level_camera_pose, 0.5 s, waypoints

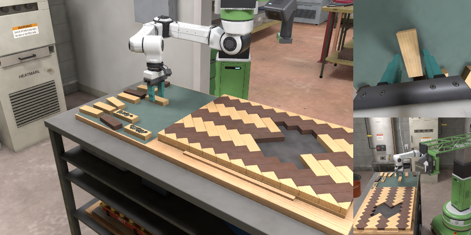R -97 567 1325, 0 100 0, -65 0 -76, 46. Base. Camera 618, -1 45 89, 100 2 0
R476642581500600500435500424046 B500500500

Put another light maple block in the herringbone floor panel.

R476642581499600500435500424026
